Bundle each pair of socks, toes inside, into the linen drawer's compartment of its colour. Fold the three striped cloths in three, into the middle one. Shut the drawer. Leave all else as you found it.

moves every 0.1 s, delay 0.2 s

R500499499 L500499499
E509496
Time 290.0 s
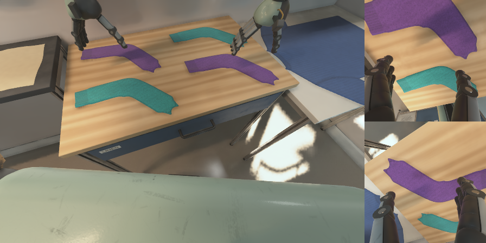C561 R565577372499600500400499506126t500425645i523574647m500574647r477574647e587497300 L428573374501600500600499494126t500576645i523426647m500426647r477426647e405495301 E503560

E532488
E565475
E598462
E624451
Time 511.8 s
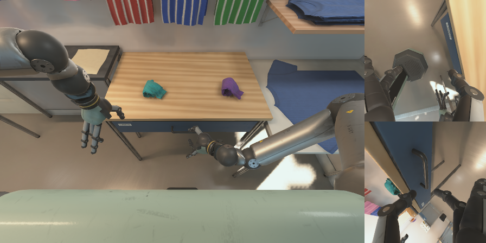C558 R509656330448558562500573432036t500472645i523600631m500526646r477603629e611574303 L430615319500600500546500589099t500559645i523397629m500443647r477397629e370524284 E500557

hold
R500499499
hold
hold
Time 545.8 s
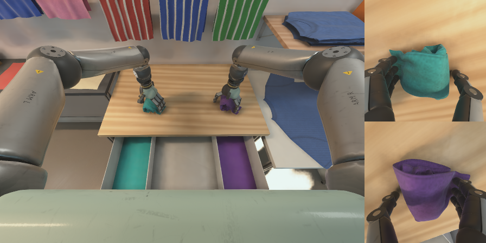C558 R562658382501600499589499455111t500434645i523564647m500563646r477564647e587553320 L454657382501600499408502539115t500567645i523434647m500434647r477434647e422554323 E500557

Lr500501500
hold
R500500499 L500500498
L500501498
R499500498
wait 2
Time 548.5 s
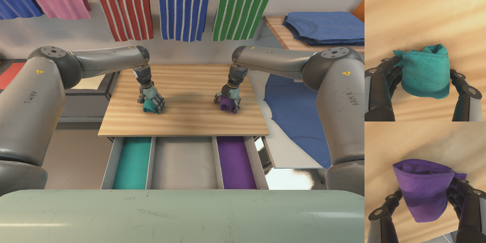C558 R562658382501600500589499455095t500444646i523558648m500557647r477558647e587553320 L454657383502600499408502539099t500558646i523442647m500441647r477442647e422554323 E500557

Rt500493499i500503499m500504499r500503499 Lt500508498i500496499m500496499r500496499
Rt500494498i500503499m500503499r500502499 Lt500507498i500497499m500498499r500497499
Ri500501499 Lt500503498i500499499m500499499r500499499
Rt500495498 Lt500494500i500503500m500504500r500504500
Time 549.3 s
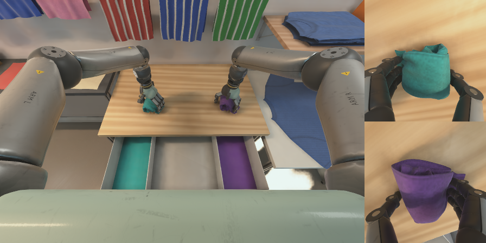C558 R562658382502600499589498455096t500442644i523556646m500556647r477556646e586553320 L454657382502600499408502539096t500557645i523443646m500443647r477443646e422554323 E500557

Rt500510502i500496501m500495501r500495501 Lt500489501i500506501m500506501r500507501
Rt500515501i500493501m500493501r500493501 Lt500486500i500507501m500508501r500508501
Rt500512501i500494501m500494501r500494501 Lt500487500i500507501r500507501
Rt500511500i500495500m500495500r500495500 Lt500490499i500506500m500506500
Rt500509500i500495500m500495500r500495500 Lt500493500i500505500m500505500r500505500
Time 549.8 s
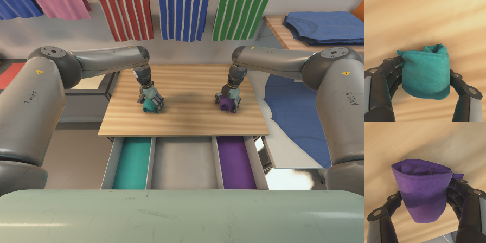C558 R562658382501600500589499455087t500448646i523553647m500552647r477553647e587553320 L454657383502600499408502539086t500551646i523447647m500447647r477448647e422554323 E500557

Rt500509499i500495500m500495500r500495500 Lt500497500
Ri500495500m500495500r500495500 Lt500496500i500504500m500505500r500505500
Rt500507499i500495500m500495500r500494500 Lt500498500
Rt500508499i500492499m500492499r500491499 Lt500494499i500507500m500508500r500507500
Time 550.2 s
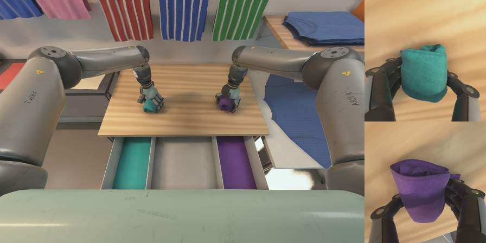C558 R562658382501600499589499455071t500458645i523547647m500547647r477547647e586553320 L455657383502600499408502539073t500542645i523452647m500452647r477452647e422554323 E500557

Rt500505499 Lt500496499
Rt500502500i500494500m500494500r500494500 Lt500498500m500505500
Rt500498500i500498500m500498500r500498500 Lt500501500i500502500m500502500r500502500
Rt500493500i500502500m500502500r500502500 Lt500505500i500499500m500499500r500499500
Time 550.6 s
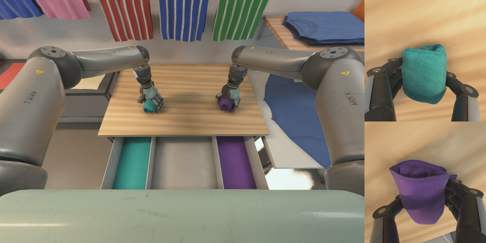C558 R562658382502600499589498455058t500465644i523540646m500540646r477540646e586553320 L455657383502600499408503539063t500538645i523458647m500458647r477458647e422554323 E500557

Rt500491500i500504500m500504500r500504500 Lt500507500i500498500m500498500r500498500
Rt500491500m500504500r500504500 Lt500507500i500498500m500498500r500498500
Rt500495501m500504501r500504501 Li500498500m500498500r500498500
Ri500502501r500504501 L499501498i500498500
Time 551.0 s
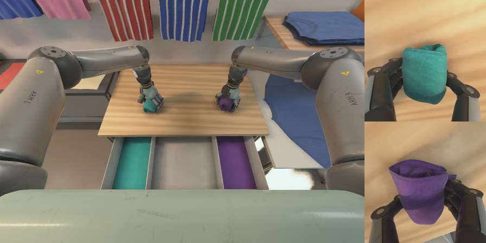C558 R562658382502600499589498455065t500458644i523542646m500541646r477541646e586553320 L454657383502600499408503539068t500543645i523457647m500457647r477457647e422554323 E500557

Rt500499500m500503500 Lt500501500
Rm500502500 Lm500499500
Rt500502500i500499500m500499500r500499500 Lt500498500i500501500m500501500r500501500
Rm500499500 Lt500497500m500502500r500502500
Rt500508500i500497500m500496500r500496500 Lt500491500i500504500m500505500r500505500
Rt500513499i500494500m500493500r500493500 Lt500486499i500507500m500507500r500507500
Rt500514498i500492499m500492499r500492499 Lt500486499i500508500m500508500r500508500
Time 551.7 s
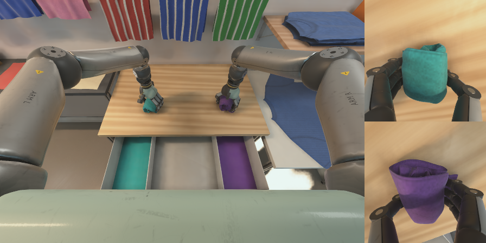C558 R562658382502600499589498455070t500456645i523544647m500544647r477544647e586553320 L454657382502600499408502539070t500544645i523456646m500456646r477456646e422554323 E500557

Rt500513498i500491499m500491499r500491499 Lt500488498i500509499m500509499r500509499
Rt500511498i500491499m500491499r500491499 Li500508500m500508500r500509500
Rt500506500i500493500m500493500r500493500 Lt500496500i500507500m500507500
Rt500503500
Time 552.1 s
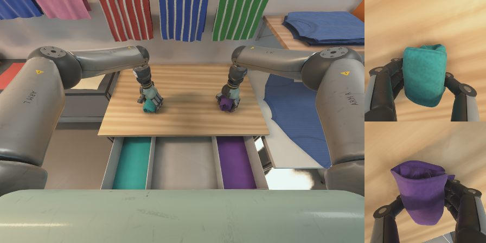C558 R562658382502600499589498455049t500469644i523536646m500536646r477536646e586553320 L454657382502600499408502539049t500531644i523464646m500464646r477464646e422554323 E500557

Rt500499501m500498501r500498501 Lt500501501i500502500m500502500r500502500
Rt500494502i500500501m500501501r500501501 Lt500504501i500499500m500499500r500499500
Rt500492502i500502501m500502501r500502501 Lt500507501i500497501m500497501r500498501
Rt500492501m500502500r500503500 Lr500498501
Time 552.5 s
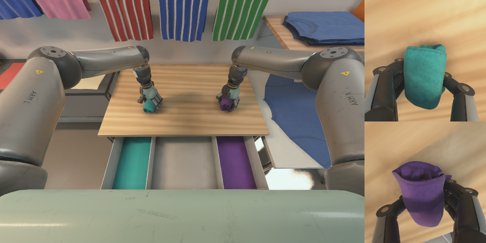C558 R562658382502600499589498455043t500471644i523532646m500532646r477531646e586553320 L454657382502600499408502539044t500530644i523468646m500468646r477468646e422554323 E500557

Rt500494500m500502500 Lt500505500i500497500r500498500
Rt500495500m500502500 Lt500502500m500498500r500498500
Ri500501500r500502501 Lm500498500
Rt500501500i500498500m500499500r500499501 Lt500498500i500501500m500501500r500501500
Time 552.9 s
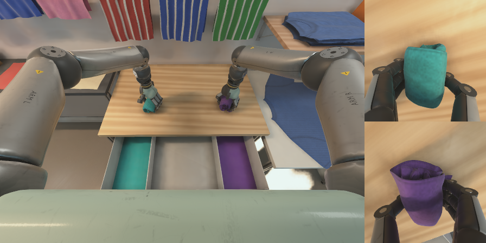C558 R562658382502600499589498455052t500463645i523534647m500533646r477534646e586553320 L454657383502600499408502539052t500536645i523466646m500467646r477466646e422554323 E500557

Rt500503499r500499500 Lt500497500
Rt500509499i500496500m500496500r500496500 Lt500492499i500504500m500504500r500504500
Rt500514497i500493499m500494499r500494499 Lt500487497i500507499m500507499r500507499
Rt500514498i500492499m500493499r500493499 Lt500487497i500508499m500508499r500507499
Rt500512498i500492499m500492499r500493499 Lt500489497i500507499m500508499r500507499
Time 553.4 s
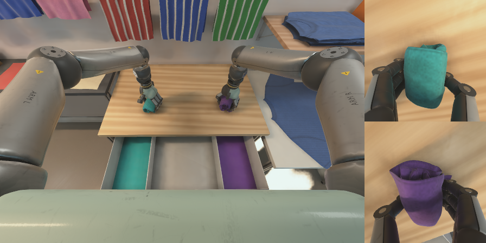C558 R562658382502600499589498455044t500469644i523531647m500531646r477531646e586553320 L454657382502600499408502539043t500530644i523469646m500469646r477469646e422554323 E500557

Rt500509498i500492499m500493499r500493499 Lt500491499i500506500m500507500r500507500
Rt500507498i500493499m500493499r500493499 Lt500493499i500506500m500506500r500507500
Rt500506499i500493500m500494500r500494500 Li500505500m500505500r500506500
Rt500506499i500494499m500494500r500495500 Lt500494499i500505499m500506499r500506499
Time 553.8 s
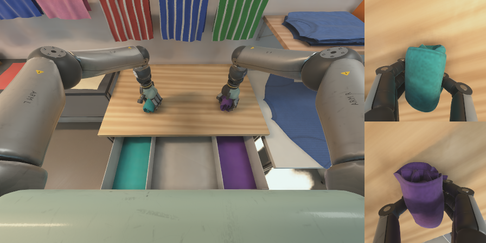C558 R562658382502600499589498455026t500480642i523523646m500524645r477524645e586553320 L454657382502600499408502539025t500520642i523476645m500477645r477476645e422554323 E500557

Rt500504500 Lt500497500i500504500m500504500r500504500
Rt500501501i500497500 Lt500500501i500502500r500502500
Rt500499501m500498500 Lt500502502m500501501
Rt500498501i500499501r500500501 Li500500501r500500501
Lt500502501
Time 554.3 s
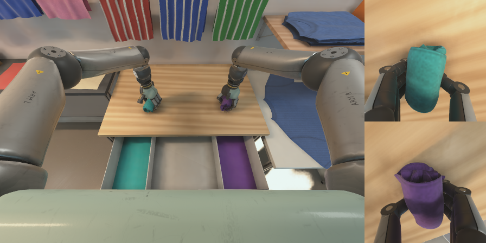C558 R562658382502600499589498455021t500481643i523520646m500520646r477519645e586553320 L454657382502600499408502539021t500519643i523480645m500480646r477480645e422554323 E500557

Rt500498501m500499500r500501501
Rm500500501
Rt500499501i500500501
Lt500501500
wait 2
Rm500499500 Li500499500
hold
Lm500500501
R500499498t500499500i500501500m500501500r500501501 L499499499t500501500m500499500r500499500
R500496498t500501500m500499500 L499496499t500501501
R500492499t500501500m500499500 L499492499
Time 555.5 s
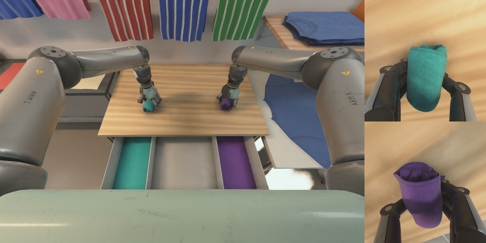C558 R562658382502600500589498455025t500477645i523520647m500521647r477520646e587553320 L454657383502600499408502539024t500522644i523480646m500480646r477480646e422554323 E500557

R500489499t500502500i500498500m500498500r500498500 L500489498t500497500i500501500m500502500r500501500
R499488498t500504499i500497499m500498499r500497499 L500488498t500492497i500503499m500505499r500504499
R499488498t500509497i500494498m500495498r500495498 L500489498t500488496i500506499m500507499r500507499
R500489498t500513496i500492498m500493498r500493498 L499489498t500488496m500507498r500507498
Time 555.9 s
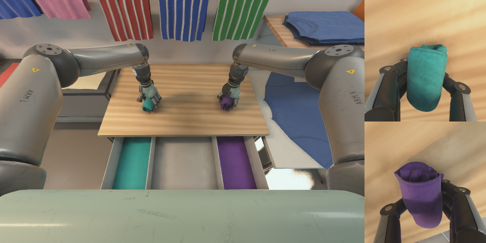C558 R562655382501600499589498455026t500477645i523521647m500521647r477521647e588551319 L454654382502600499408502539026t500523645i523479646m500479646r477479646e421552322 E500557

R500489497t500510497r500495499 L499489496i500505499
R499489495 L499490495t500495499r500503500
R499489494t500503500m500497500 L498490494t500498500i500502500m500503500
R500491493t500500501i500498500m500498500 L498490493t500500501i500500501r500500501
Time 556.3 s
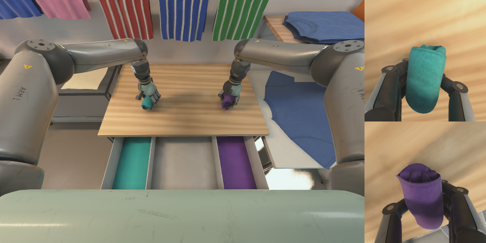C558 R562650381501600499589499455013t500485643i523515646m500517645r477515645e590548319 L454649381502600499408502539013t500514642i523484645m500484646r477485645e418549322 E500557

R500491492t500499500i500499500m500499500r500500501 L498491493t500501501m500502501
R500493493t500499500m500499500 L499493494m500502500
R500495495i500499500 L499495495
R500497497 L499497497t500500501
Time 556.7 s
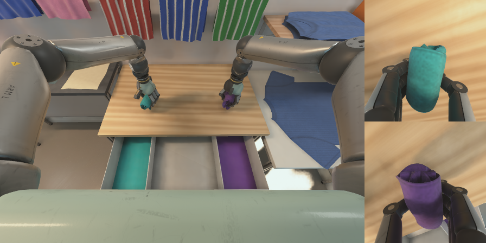C558 R562646379501600500589499455015t500483644i523516646m500517646r477515646e593545318 L453646379501600499408502539016t500517644i523483646m500483647r477484646e415547321 E500557

Rt500500501m500499500
Ri500499500r500501500
hold
Lt500499499
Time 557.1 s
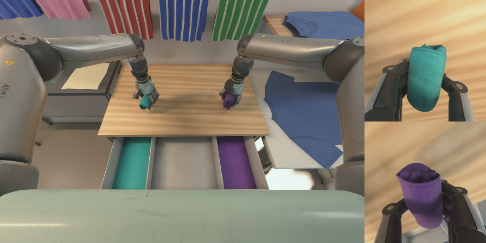C558 R562646378501600499589499455018t500481645i523517647m500517647r477516647e593545317 L453645379502600499408502539017t500518645i523483646m500484647r477484646e415546321 E500557

Rt500501500 L500499498
Rr500499500
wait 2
R500499498 L499499497
R500498496500501500500 L498499496500501500500
R500497492500502500500 L497498493500502500500
R501496488500502500500 L496497488500503500500e491495498
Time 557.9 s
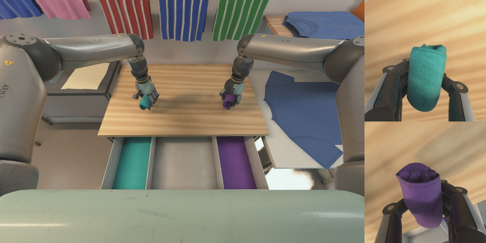C558 R562646377501600499589498454018t500481645i523517647m500517647r477516647e594545317 L453645378502600499408502539017t500519645i523483646m500484647r477484646e414546321 E500557

R502496483500503500500 L493497484501503500500e486494495
R503495479500505500500 L492496480501504500500
R503496476500505500500 L490497476500506500500
R503495474500505501500 L489496474499506500500
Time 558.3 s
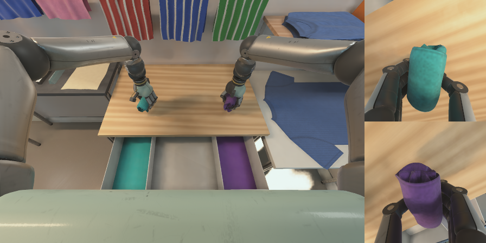C558 R563645371501600499586498450018t500481645i523516647m500517647r477516647e599544314 L451644372501600500410501544017t500519645i523483646m500484647r477484646e407544318 E500557

R503496473500506501500 L489497474499506500500
R503497472500506500500 L490498473500507500500
R503498472500506500500 L490498473500507500500
R503498473500506500500 L490498473500506501500
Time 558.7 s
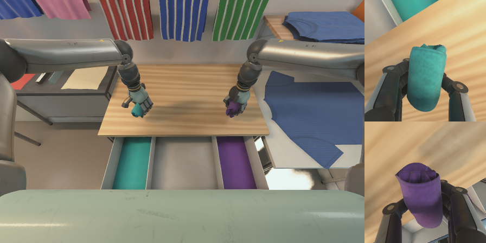C558 R565643360501600500582499443018t500481645i523516647m500517647r477516647e609544309 L446643361501600500415501553017t500519645i523483646m500484647r477484646e397542313 E500557

R503498473500506500500 L491498473500506501500
R503498473500506500500 L492499473500506500500
R503499473500506501500 L492499474500506500500e487496490
R502499473500506501500e513498488 L491499474500507500500
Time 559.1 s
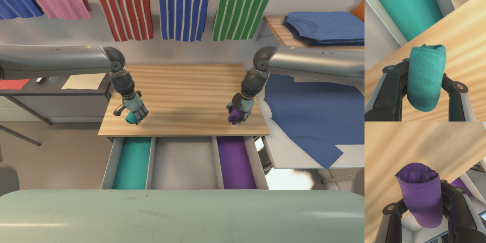C558 R566643349501600500576499435018t500481645i523516647m500517647r477516647e616544303 L442643350500600500420500560017t500519645i523483646m500484647r477484646e389542308 E500557

R502500472500506500500 L492499473499507500500
R502500472500506500500 L492500472499507500500
R503501471499507500500 L492501472500507500500
R503502471499507500500 L492501471500508500500
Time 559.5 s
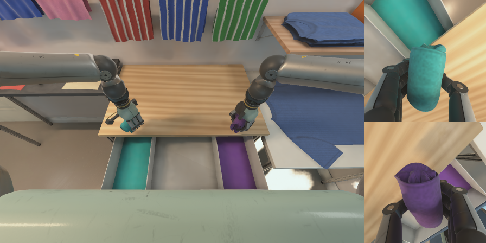C558 R567643337500600500570500429018t500481645i523516647m500517647r477516647e622545297 L439644338500600500427500568017t500519645i523483646m500484647r477484646e383541303 E500557

R503503470500507500500 L492502470500508500500
R502504470500507500500 L492504469500508500500
R502505471500507500500 L493505469499508500500
R502506472500507500500 L493506471499508500500
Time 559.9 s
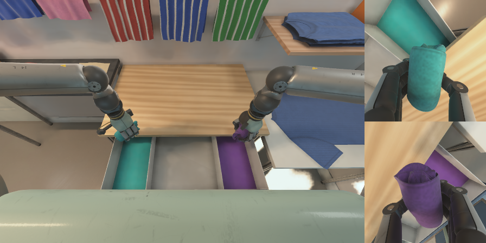C558 R568645326500600500563500422018t500481645i523516647m500517647r477516647e626546292 L436644327500600500435500576017t500519645i523483646m500484647r477484646e378542298 E500557

R502507474500507500500 L494506473500508500500
R501507477500507500500 L496507476500508500500
R501509480500506500500 L497508478500507500500
R500511482499505500500 L497510481500506500500e496505495
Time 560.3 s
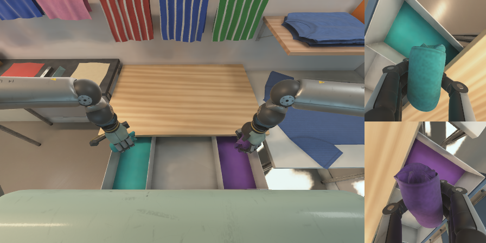C558 R569648314500600500553500415018t500481645i523516647m500517647r477516647e631549286 L433648314500600500446500584017t500519645i523483646m500484647r477484646e371545292 E500557

R500516484499505500500e500506498 L497515483500506500500e499506497
R500521485500505500500e499508500 L499520485500505500500
R500525489501504500500e499511500 L499525487500504500500e500520501
R500527491500504500500 L500528491500504500500e498527498
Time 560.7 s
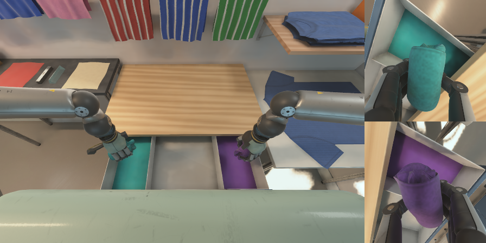C558 R569655307500600500546500411018t500481645i523516647m500517647r477516647e632552285 L432654307500600500453500588017t500519645i523483646m500484647r477484646e370547291 E500557

R500528493500503500500 L499530492500504500500e499524499
R500525497 L499526497e504515503
R500524498 L500524498
R500522499 L501523499
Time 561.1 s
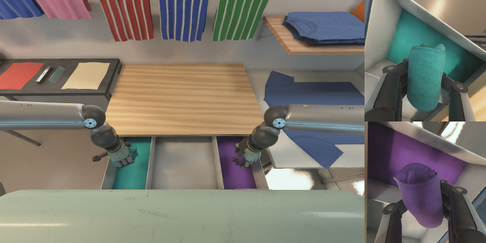C558 R569665305500600500543500410018t500481645i523516647m500517646r477516647e631557286 L432665304500600500457500590017t500519645i523483646m500484647r477484646e370555290 E500557

R500519499500501500500 L500520499
R500515500 L500516499
R500511499 L500511499
R500507499 L500507499
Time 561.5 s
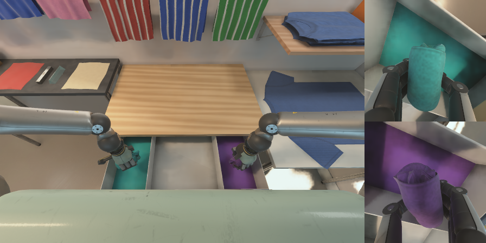C558 R569676305500600500542500409018t500481645i523516647m500517646r477516647e629563288 L432676304500600500457500590017t500519645i523483646m500484647r477484646e373562292 E500557

R500503499 L500503499
hold
hold
hold
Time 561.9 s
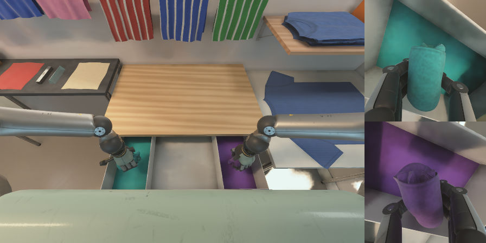C558 R569678305500600500542500409018t500481645i523516647m500517646r477516647e628564288 L432678305500600500457500590017t500519645i523483646m500484647r477484646e373563292 E500557

hold
hold
R500500500 L500500500
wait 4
R500501499 L500501499
R500503500 L500503499
R500506500 L500505499
R500507500 L500507499
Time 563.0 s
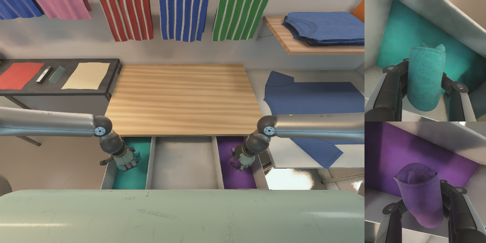C558 R569678305500600500542500409018t500481645i523516647m500517646r477516647e628564288 L432678305500600500457500590017t500519645i523483646m500484647r477484646e373563292 E500557

R500507499 L500507499
R500507500 L500507499
R500508500 L500507499
R500508499 L500507499
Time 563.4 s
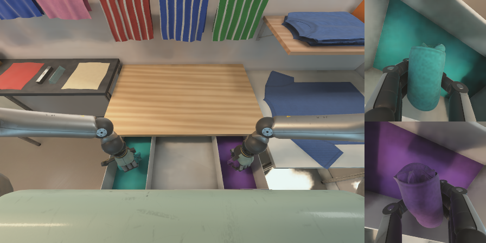C558 R569682305500600500542500409018t500481645i523516647m500517646r477516647e627566289 L432682305500600500457500590017t500519645i523483646m500484647r477484646e374565293 E500557

R500508499 L500507499e500508498
R500507500 L500507499e499510496
R500506500 L500506499
R500504500 L500504499
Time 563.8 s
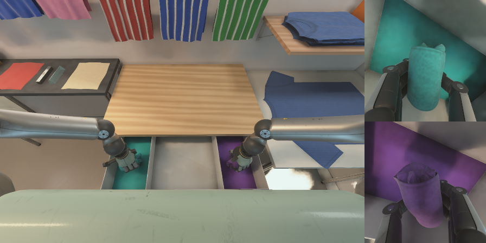C558 R569685305500600500542500409018t500481645i523516647m500517646r477516647e626568289 L432685305500600500457500590017t500519645i523483646m500484647r477484646e374568292 E500557

L500502499
hold
hold
Lt500499500m500501500
